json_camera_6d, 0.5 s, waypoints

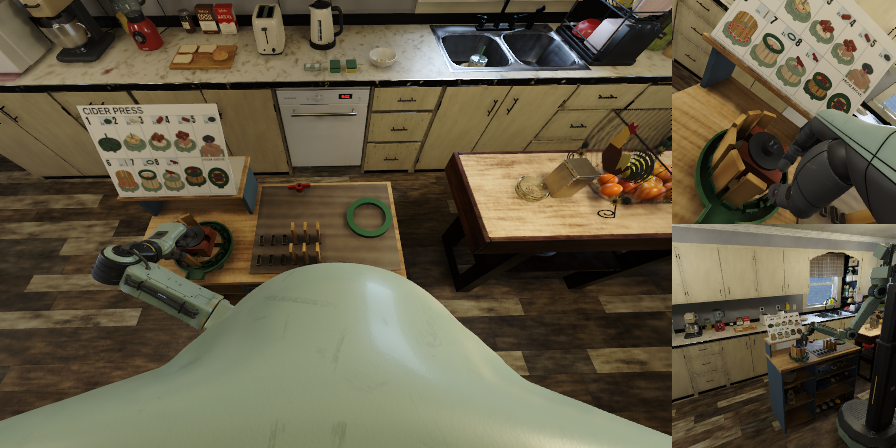R -493 79 810, 2 43 90, 2 -90 43, 9, tips 20 36 148, 21 75 150, 8 53 80, -14 50 72. Base. Camera 1743, 0 -50 -87
{"arm": {"position": [-0.493, 0.079, 0.810], "rotation": [-1.000, -0.005, 0.025, 0.015, -0.901, 0.434], "gripper": 0.009, "thumb": [0.020, 0.036, 0.148], "index": [0.021, 0.075, 0.150], "middle": [0.008, 0.053, 0.080], "ring": [-0.014, 0.050, 0.072]}, "base": [0.000, 0.000, 0.000]}

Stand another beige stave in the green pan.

{"arm": {"position": [-0.367, 0.043, 0.832], "rotation": [-0.846, 0.468, -0.257, -0.533, -0.763, 0.365], "gripper": 0.010, "thumb": [0.019, 0.036, 0.148], "index": [0.021, 0.076, 0.150], "middle": [0.007, 0.053, 0.089], "ring": [-0.014, 0.048, 0.080]}, "base": [0.000, 0.000, 0.000]}
